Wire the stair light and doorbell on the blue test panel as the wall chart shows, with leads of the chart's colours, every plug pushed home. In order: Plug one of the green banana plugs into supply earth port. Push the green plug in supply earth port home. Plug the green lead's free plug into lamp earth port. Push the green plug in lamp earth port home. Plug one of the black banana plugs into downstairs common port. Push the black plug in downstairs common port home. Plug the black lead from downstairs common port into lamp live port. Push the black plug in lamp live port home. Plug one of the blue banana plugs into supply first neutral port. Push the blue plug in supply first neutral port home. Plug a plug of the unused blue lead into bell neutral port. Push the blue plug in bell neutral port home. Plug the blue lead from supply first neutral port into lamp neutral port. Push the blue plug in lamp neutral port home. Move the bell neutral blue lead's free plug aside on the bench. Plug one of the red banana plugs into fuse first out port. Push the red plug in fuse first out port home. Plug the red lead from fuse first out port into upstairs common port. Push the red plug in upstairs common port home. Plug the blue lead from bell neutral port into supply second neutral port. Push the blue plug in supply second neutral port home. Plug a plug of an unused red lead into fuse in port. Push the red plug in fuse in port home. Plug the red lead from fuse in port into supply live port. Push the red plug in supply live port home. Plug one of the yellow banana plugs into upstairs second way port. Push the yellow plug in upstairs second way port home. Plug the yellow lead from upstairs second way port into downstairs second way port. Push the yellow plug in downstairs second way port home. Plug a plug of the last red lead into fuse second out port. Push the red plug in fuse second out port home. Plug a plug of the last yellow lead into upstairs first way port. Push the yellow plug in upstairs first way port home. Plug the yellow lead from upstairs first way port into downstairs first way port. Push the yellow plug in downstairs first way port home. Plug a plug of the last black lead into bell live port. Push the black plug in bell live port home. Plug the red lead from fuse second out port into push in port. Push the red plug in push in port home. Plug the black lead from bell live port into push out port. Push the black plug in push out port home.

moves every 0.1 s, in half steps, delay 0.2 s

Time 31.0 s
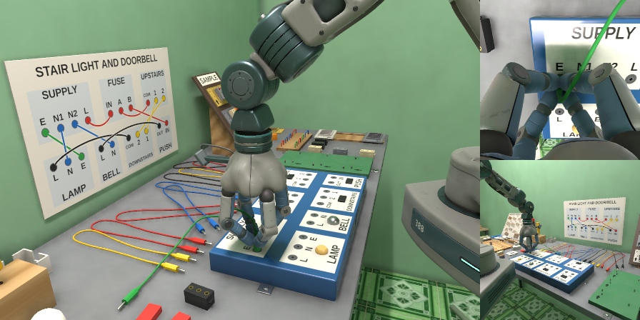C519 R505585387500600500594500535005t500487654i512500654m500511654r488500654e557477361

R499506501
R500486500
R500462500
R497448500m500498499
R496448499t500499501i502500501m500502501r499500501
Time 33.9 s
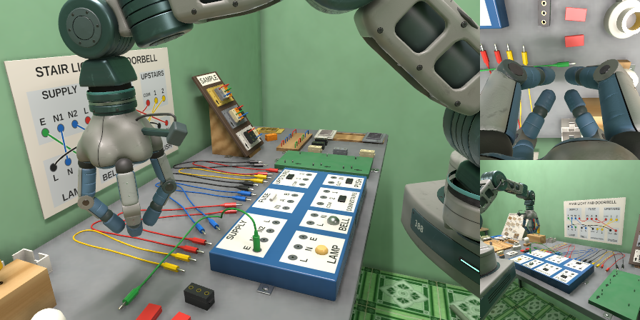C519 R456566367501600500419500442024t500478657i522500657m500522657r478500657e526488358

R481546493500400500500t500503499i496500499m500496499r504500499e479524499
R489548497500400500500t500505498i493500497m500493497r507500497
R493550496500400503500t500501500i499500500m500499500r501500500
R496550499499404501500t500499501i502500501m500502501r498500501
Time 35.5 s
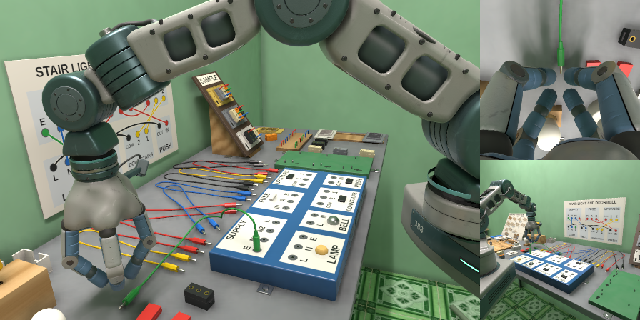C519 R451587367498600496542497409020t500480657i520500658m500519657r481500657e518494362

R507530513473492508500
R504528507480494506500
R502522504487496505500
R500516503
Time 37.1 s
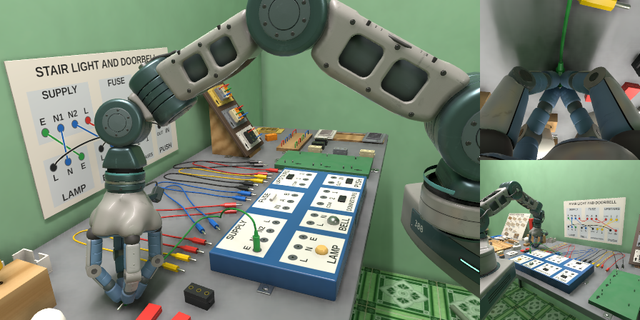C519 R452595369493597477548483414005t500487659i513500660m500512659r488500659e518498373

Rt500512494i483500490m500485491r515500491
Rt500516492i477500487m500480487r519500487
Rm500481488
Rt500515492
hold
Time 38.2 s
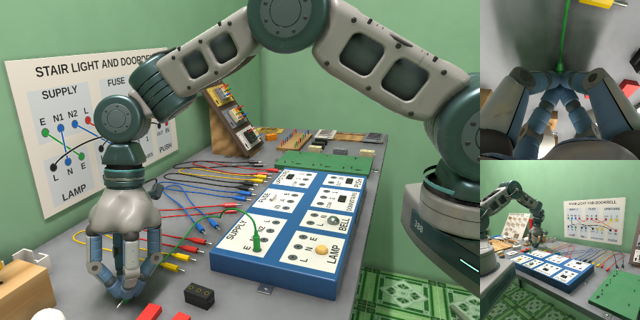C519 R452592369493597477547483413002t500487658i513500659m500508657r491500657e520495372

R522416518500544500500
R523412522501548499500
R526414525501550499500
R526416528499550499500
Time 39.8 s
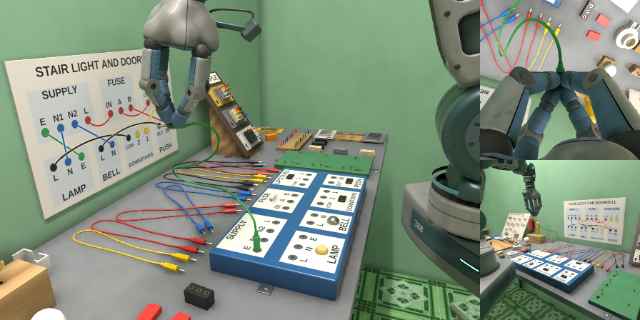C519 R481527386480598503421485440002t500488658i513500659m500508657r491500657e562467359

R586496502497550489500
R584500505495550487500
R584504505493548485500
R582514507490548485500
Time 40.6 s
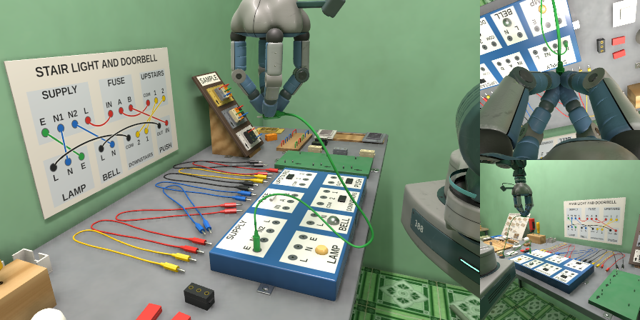C519 R516531388500600499400500509002t500488658i513500659m500508657r491500657e578465351

R530576512473550485500
R519582512467550485500
R512586514462550488500
R507590518457550492500
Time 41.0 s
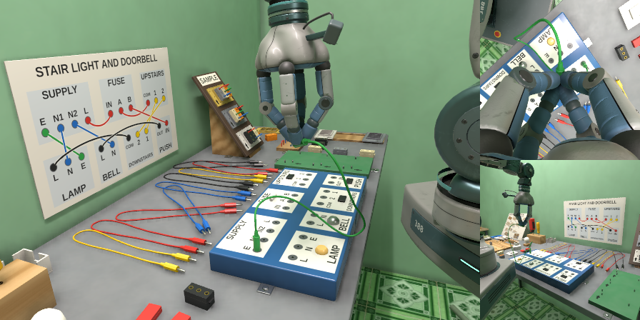C519 R524546390508597479411516542002t500488658i513500659m500508657r491500657e570465359

R508590521453548494500e448524621
R510590524448548500500e459538647
R513588524445548503500
R512576520452540507500
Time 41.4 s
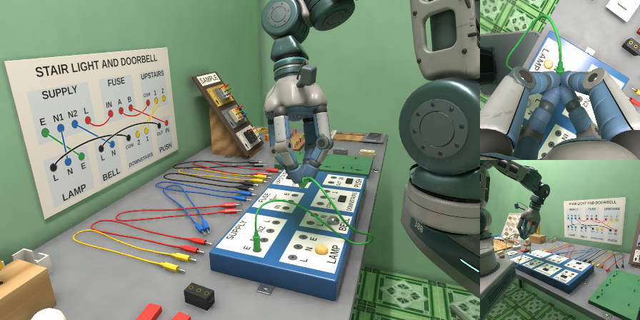C519 R525565393498584446431538561002t500488658i513500659m500508657r491500657e558470384

R509562514463528506500
R506544506482516505500
R503530503
R501514499
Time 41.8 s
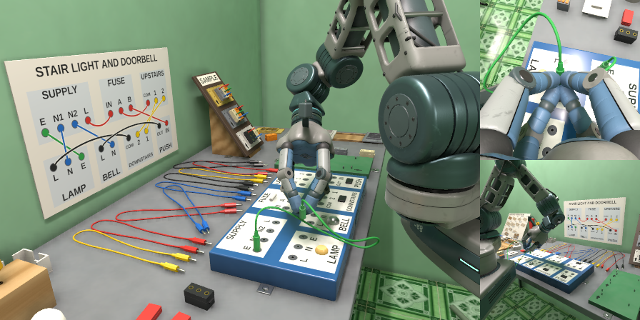C519 R527578396481565427443554563002t500488658i513500659m500508657r491500657e558480409

hold
hold
R500500500
hold
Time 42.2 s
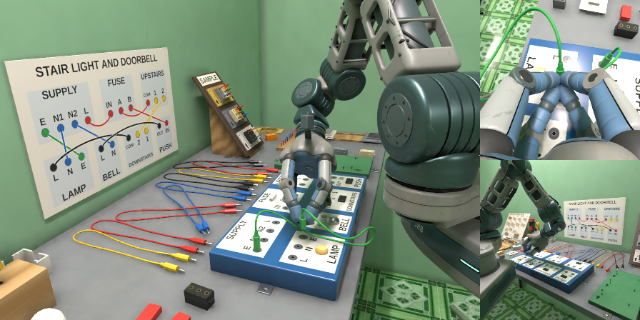C519 R527580396481566427443553563002t500488658i513500659m500508657r491500657e558481410

hold
hold
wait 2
R500508503
R499516504t500520488i469500480m500475483r525500483
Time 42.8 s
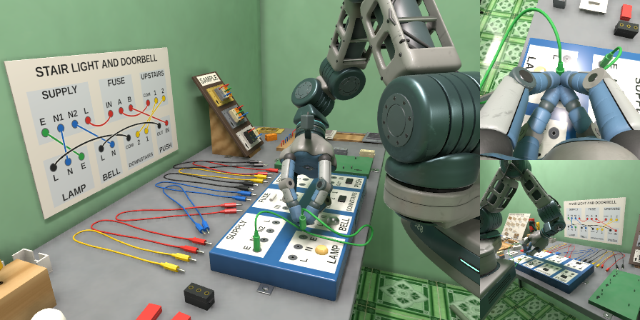C519 R527580396481566427443553563002t500488658i513500659m500508657r491500657e558481409

R499516504t500519489i471500481m500477484r523500484
R500510503t500518490i473500483m500479486r522500486
R501506501t500517491i474500484m500480487r520500487
R501506501t500516491i475500484m500481487
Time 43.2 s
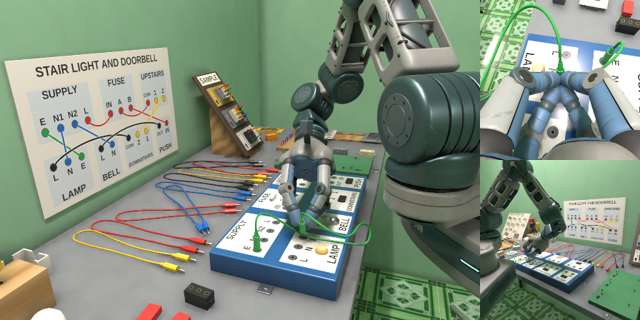C519 R527583396481566427443553563002t500488658i513500659m500509657r491500657e557483411

R499506501i476500485m500481488r519500488
R499504501
R502500504i477500486m500482489r518500489
R503498508t500515492
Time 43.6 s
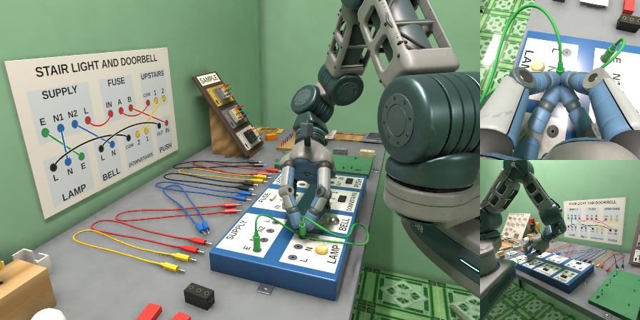C519 R527584397481566427443553563002t500487658i513500659m500509657r491500657e557483412

R503498511
R502498513
R502500513t500513493i480500488m500485491r515500491
R503500511
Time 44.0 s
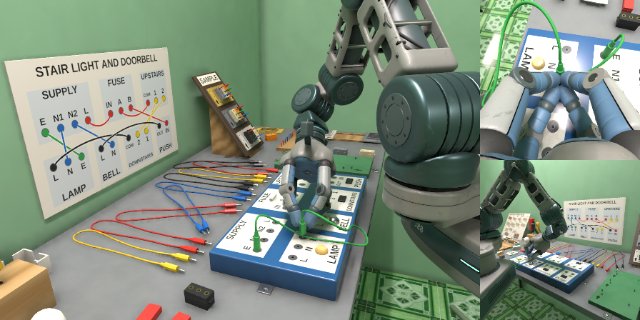C519 R527584399481566427443553563002t500488658i513500659m500509657r491500657e557483413

Rt500514493i479500488m500484491r516500491
Rt500515492i477500486m500482489r518500489
hold
hold
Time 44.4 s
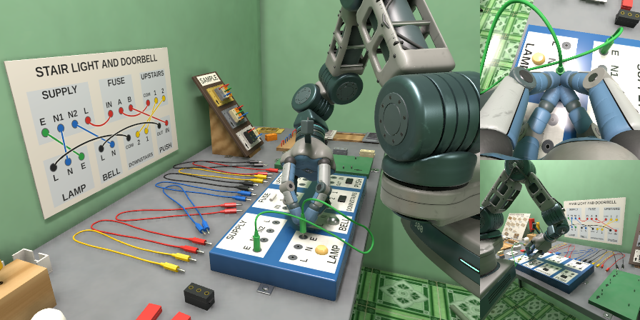C519 R528584400481566427443553563002t500488658i513500659m500509657r490500657e558484414

hold
Rt500511494i483500490m500488493r513500493
R499502501t500514492i478500487m500483490r517500490
R500504503t500519489i470500481m500476484r524500484
R500506503t500522487i467500478m500473481r528500481
R500508503500500500500t500525484i462500472m500468475r532500475
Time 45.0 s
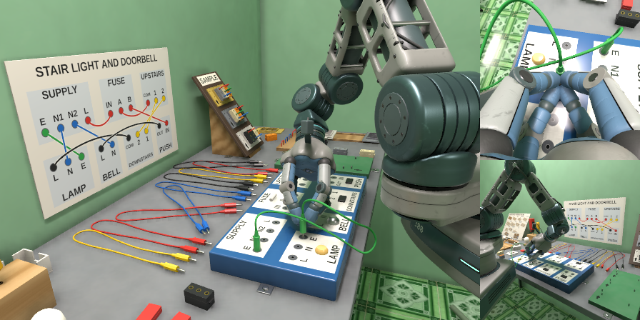C519 R528584400481566427443553563002t500488658i513500659m500509657r490500657e557484414

R499508501t500528480i458500466m500464470r536500470
R499508501t500531477i454500460m500460465r540500465
R500506500t500529480i457500464m500463469r537500469
Rt500517488i472500479m500478483r523500483
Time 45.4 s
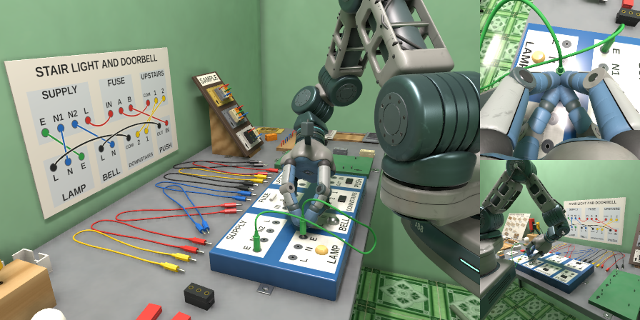C519 R528585401481565427443554562001t500488658i513500659m500508657r491500657e557485415

Rt500501497i494500494m500500497r501500497
Rt500494500i504500498m500509501r492500501
Rt500494501i505500499m500509501r492500501
Rt500494501
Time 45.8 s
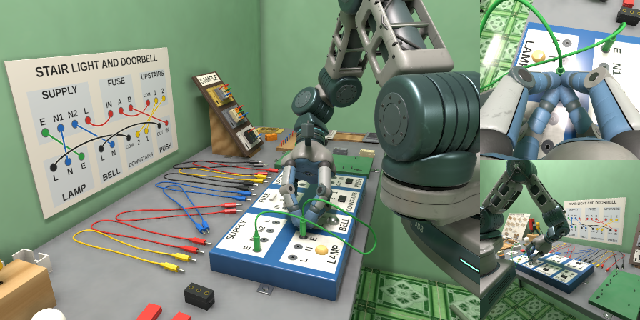C519 R528585401481566427443553563006t500486656i513500657m500511656r488500656e557485415

Rt500498501
Ri501500500
R499500499507500498500t500497500i504500500m500504500r496500500
R498496496521502495500r496500500
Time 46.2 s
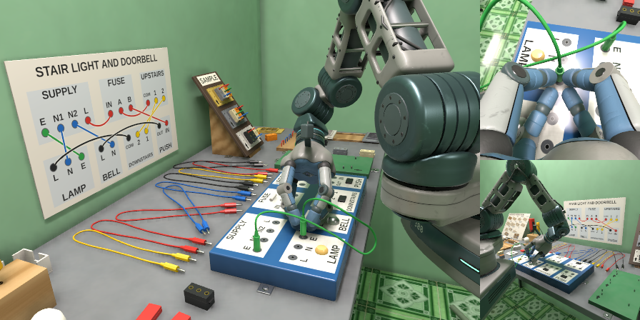C519 R528585401481566427443553563017t500482658i518500658m500518657r483500657e557485415

R498494490534504491500t500496499i505500500m500505500r495500500
R498492487538504489500t500497500i503500500
R498492487537504488500
R497492486537504488500
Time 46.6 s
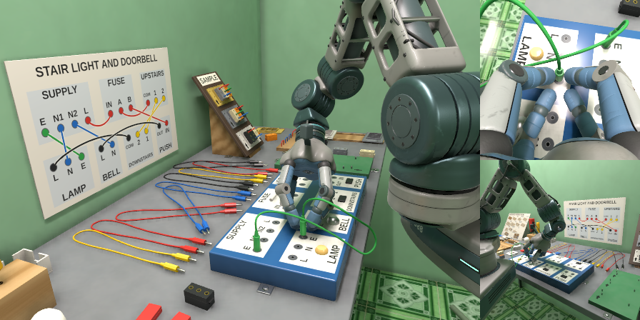C519 R527585400483578440447544572024t500478657i522500657m500522657r479500657e558477400

R495492485538504489500
R495492485538504489500
R495492485537502488500
R497494486538502486500
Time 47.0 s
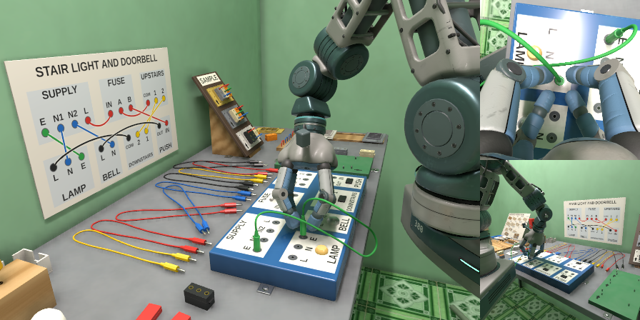C519 R527584398488592463452527584027t500477658i523500658m500523657r477500657e561470379

R497496489538504486500t500505498i493500497m500494497r507500497
R497496492537504488500t500517492i475500487m500476487r525500487
R497498494529502489500t500505498i493500497m500493497r507500497
R498500496517502494500t500512494i482500490m500482490r518500490
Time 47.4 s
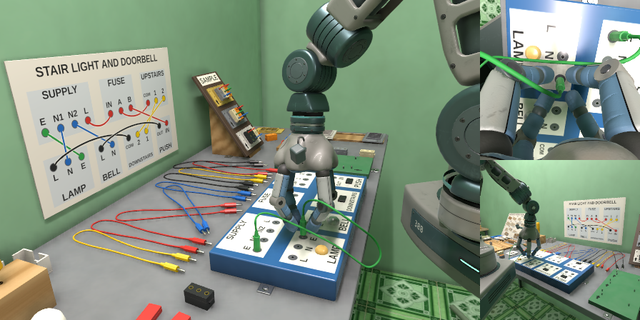C519 R526583396497600493456505590015t500483655i516500654m500517654r484500655e565468364

Rt500512493i479500487m500481488r521500487
Rt500512493i480500487m500481488r521500487
Rt500519488i470500477m500472479r530500477
R500498500t500525482i462500467m500464469r538500467
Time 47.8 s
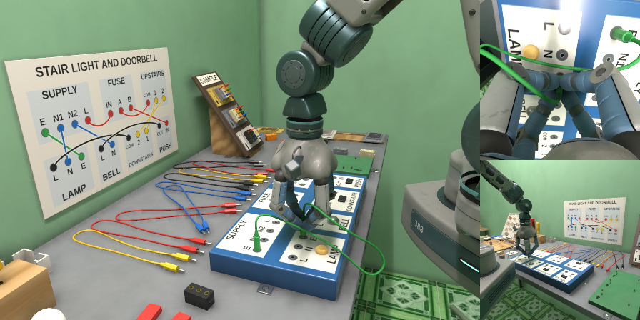C519 R526583395500600500457500590006t500487653i512500653m500512652r488500653e566468361

R500502500i461500466m500463468r539500466
R500506500t500525481m500463467r539500465
R500512500
R500518500t500525482
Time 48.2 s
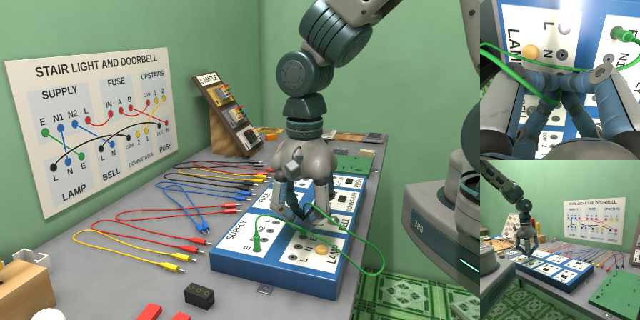C519 R526583395500600500457500590004t500488653i512500653m500511652r489500653e566468362

R500522500
R501524499
R500520497
R500518497
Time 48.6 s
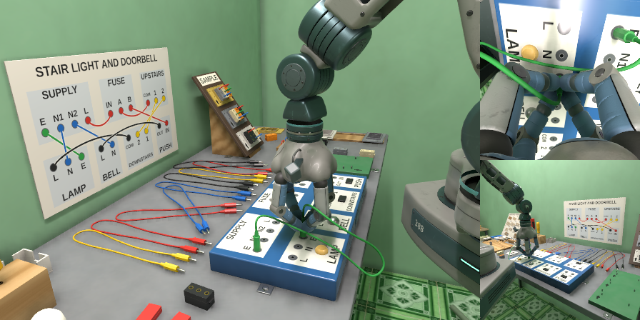C519 R526585396500600500457500590004t500488653i511500653m500511652r489500653e565468363

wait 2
R500512497
R500508497m500464468r538500466
R500506497t500517489i471500478m500473480r529500478
Rt500501500i493500496m500494497r507500496
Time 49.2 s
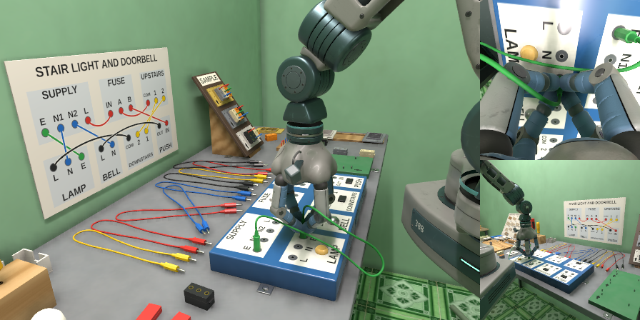C519 R526585396500600500457500590004t500488653i512500653m500511652r488500653e565468362

Rt500490504i510500504m500511505r490500504
Rt500488505i513500505m500514506r487500505
Rt500488505i514500505m500515506r486500505
R500500500t500495502i508500503m500508503r492500503
R500480500i502500501m500502500r498500500
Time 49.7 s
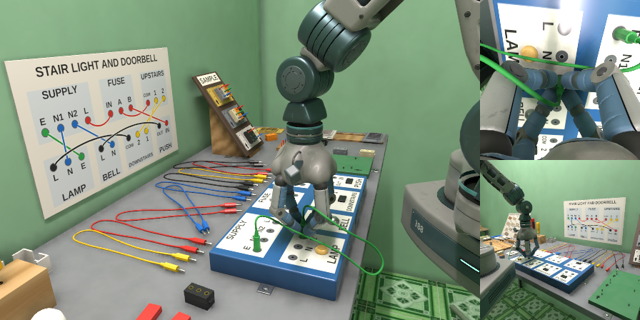C519 R526586395500600500457500590023t500478657i520500656m500520656r480500656e564468363

R500460500t500501499
R500450500m500499499
R500450500m500499500r501500500
R500450500
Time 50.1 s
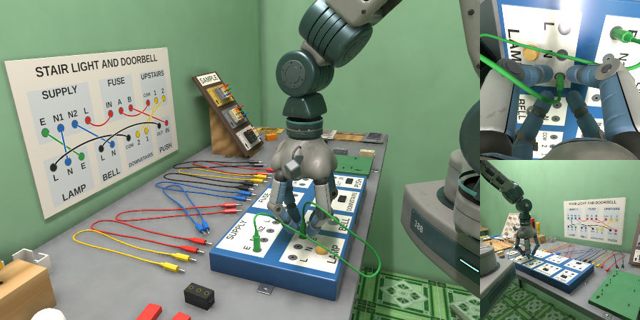C519 R526579395500600500457500590029t500476657i524500658m500524657r476500657e568467359

R500450500
R500450500
R499454501
R499472501
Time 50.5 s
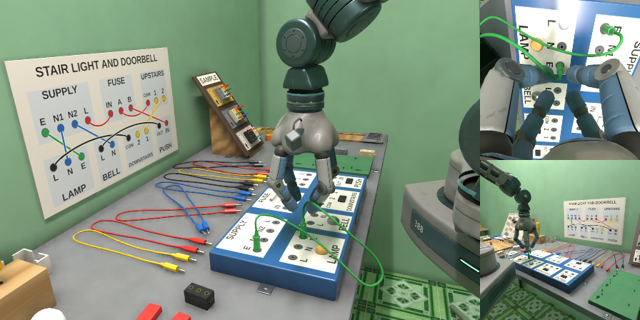C519 R526569395500600500457499590029t500476657i524500658m500524658r476500658e574465355

hold
hold
hold
hold
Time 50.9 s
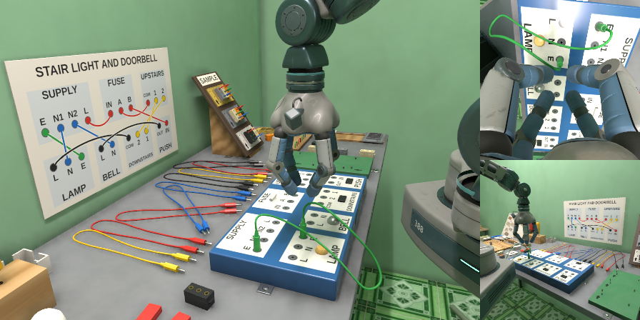C519 R526564395500600500457500590029t500476657i524500658m500524658r476500658e575465354

B496500500
B484500500
B468500500
R507496501 B456500498
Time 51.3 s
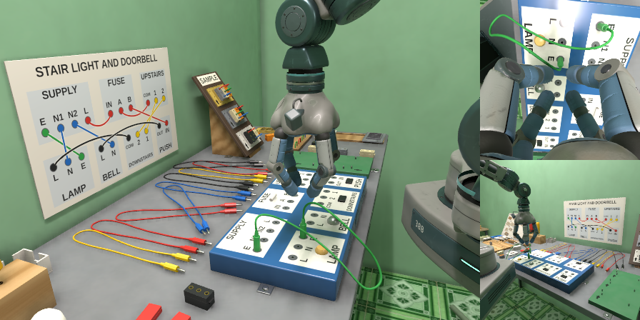C519 R528565395500600500457500590029t500476657i524500658m500524658r476500658e578465354

B453500496
R500500500 B459501496
B471501497
B487500499
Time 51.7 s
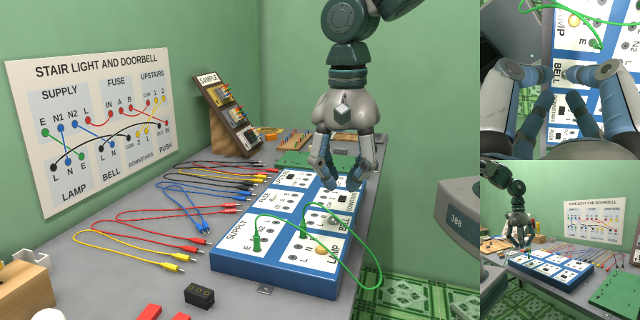C519 R548564399500600500457500590029t500476657i524500658m500524658r476500658e596465358

hold
hold
hold
hold
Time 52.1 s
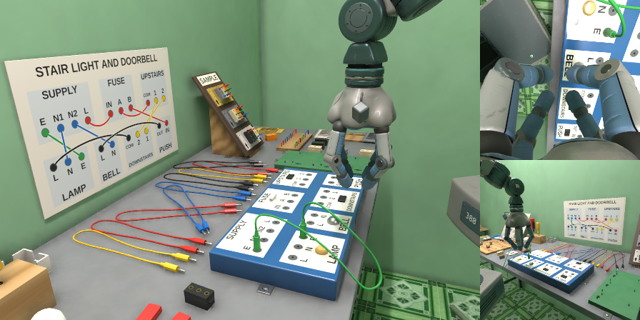C519 R551564400500600500457500590029t500476657i524500658m500524658r476500658e599465358

hold
hold
hold
R489502517500508500500
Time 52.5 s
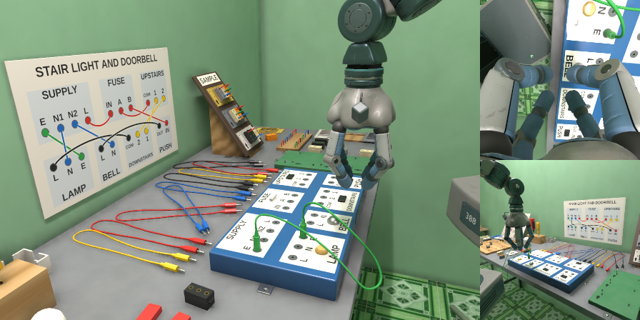C519 R551564400500600500457500590029t500476657i524500658m500524658r476500658e599465358

R475504537500518500500
R462506557500530500500
R455504568500538500500
R454504572500540500500
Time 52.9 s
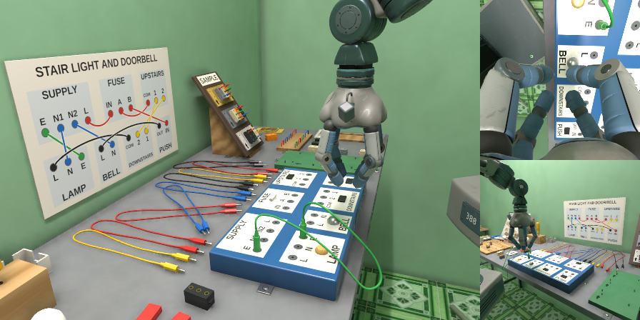C519 R545565408500600500472500596029t500476657i524500658m500524658r476500658e593466364

R454502575500542500500
R454502575501542501500
R452500573501540501500
R452500573501540501500
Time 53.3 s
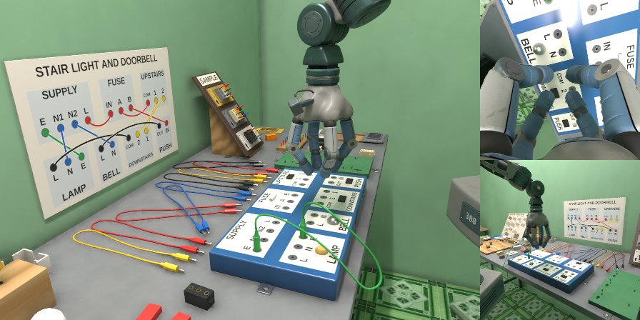C519 R535565424501600500502500600029t500476657i524500658m500524658r476500658e581468376

R452500573501542501500
R452502573500542503500
R452502570500540503500
R454502572500540500500
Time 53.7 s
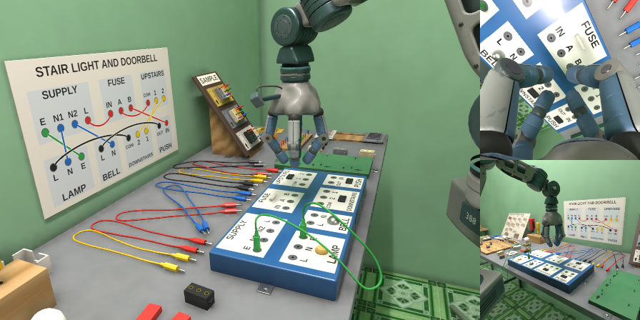C519 R526565438500600500529500596029t500476657i524500658m500524658r476500658e571473389

R452502573500540500500
R452504573501540501500
R452506573501542501500t500504500i496500500m500496500r504500500
R454508572501542501500t500503499i494500498m500495498r505500498
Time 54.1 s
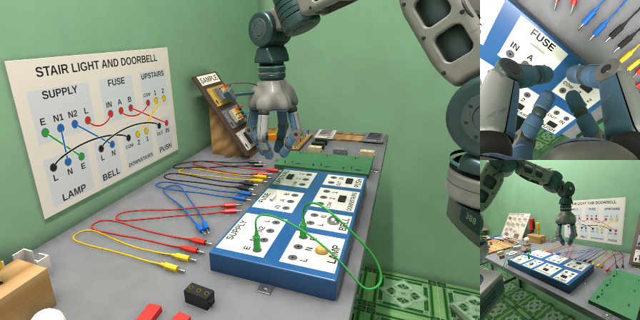C519 R514566455501600500559500581029t500476657i524500658m500524658r476500658e561479402

R455514570501540501500t500504500i496500500m500496500r503500500e462544560
R460532562501540501500t500502499i495500498m500496498r504500498e464548555
R469552547501540501500t500501501i500500501m500500501r500500501
R479562530501542501500t500502500i496500499m500497499r504500499
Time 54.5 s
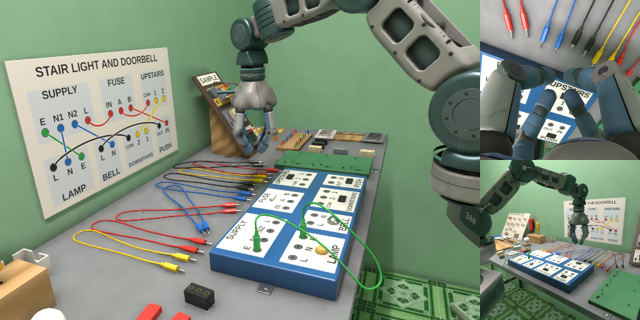C519 R506570468501600500578500562020t500480657i519500657m500519657r480500657e553488415

R489562514501540501500t500499501i501500501m500502501r498500501
R497552503501532501500t500500501i501500500m500501500r499500500
R499538501501522501500t500499501m500501501r498500501
R500518500501512501500
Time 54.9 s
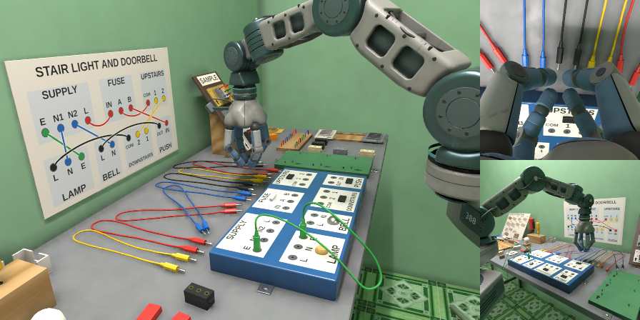C519 R503582472500600500592500538020t500480658i518500657m500519657r481500657e549495421

R501506499t500500499
hold
R500500500
R499502501499500499500
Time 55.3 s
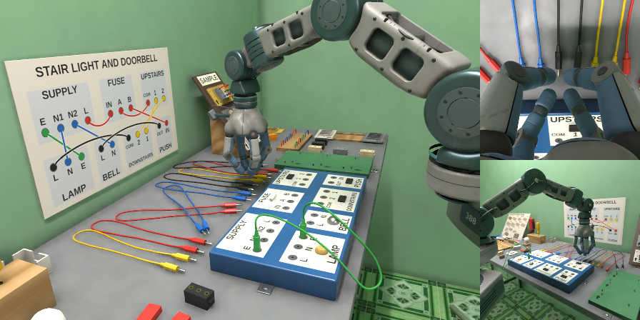C519 R503585472500600500594500533020t500480657i519500657m500519658r480500658e549495421

R494512500496498493500
R490522502493498487500
R486530503491494480500
R486530503488494475500
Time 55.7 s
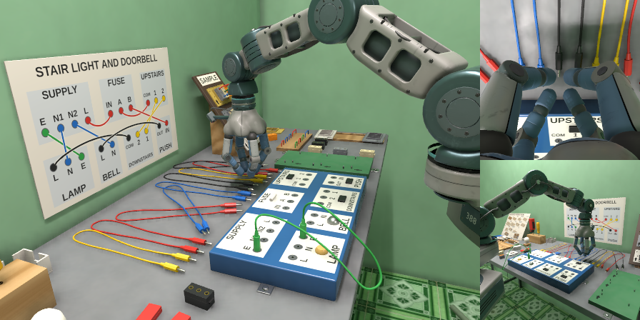C519 R502588472506600497594495534020t500480657i519500657m500519658r480500658e546498423

R487530502490494476500
R493530502493496482500
R499524499
R501516499
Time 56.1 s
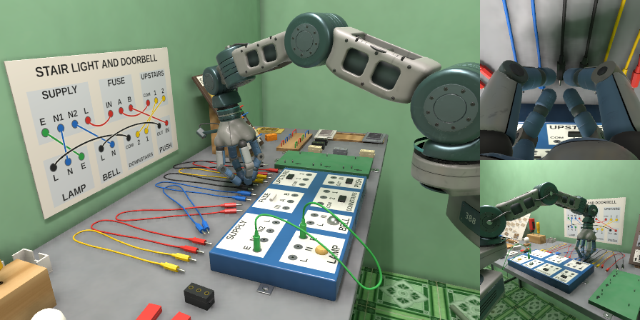C519 R501594472522597490591483538020t500480657i519500657m500519658r480500658e536509431

R500506500500500500500
hold
hold
Rt500504500i496500500m500495500r505500500
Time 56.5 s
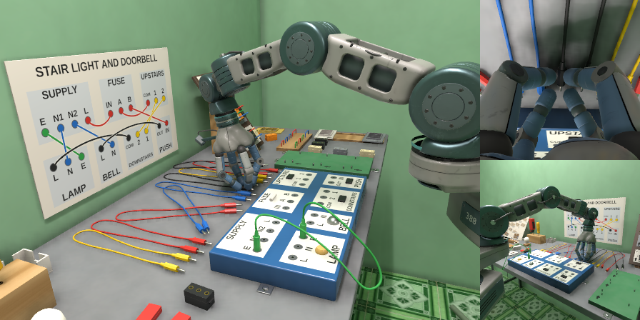C519 R501595472522597490591483538020t500480657i519500657m500519658r480500658e536510432

hold
Rt500504500i496500500m500494500r505500500
Rt500504500i495500500m500494500r505500500
Rt500504500m500494500r505500500
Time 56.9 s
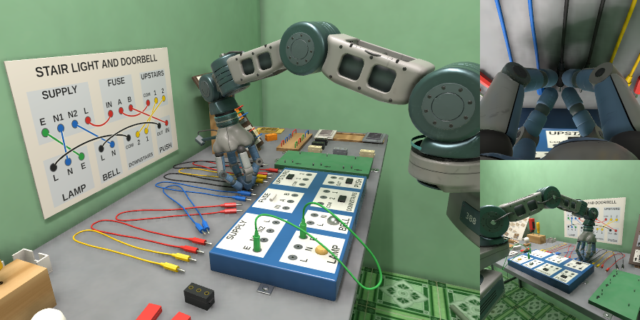C519 R501595472522597490591483538011t500484657i516500657m500514658r485500658e536510432

Rt500504500i495500500m500494500r505500500
Rt500505500i495500500m500494499r506500499
Rt500501500i497500500r506500499
Rt500502499i496500498m500495497r505500498
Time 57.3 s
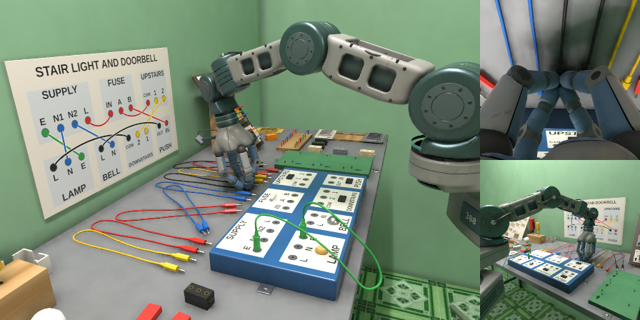C519 R501595472522597490591483538005t500487658i513500658m500511659r488500658e536510432

Rt500507496i489500494m500488493r511500494
Rt500511493i482500489m500481488r518500489
Rt500513493i480500488m500479488r519500488
Rm500480488
hold
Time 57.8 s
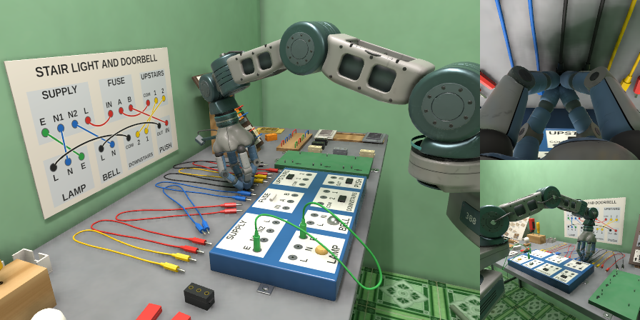C519 R501595472522597490591483538003t500487657i513500658m500509658r490500658e536510432

hold
R501488499t500518490i473500482m500474482r526500483
R501474499500498500500t500520488i470500479m500471479r528500480
R503454494503490506500i469500479
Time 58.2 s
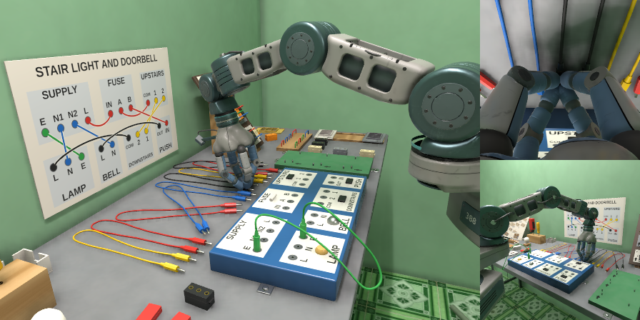C519 R501594472522597490591483539002t500487657i513500658m500508657r490500657e536510431

R504438490505480513500m500471479r528500480
R511430480506468522500
R519432474506460528500
R532442464505456532500
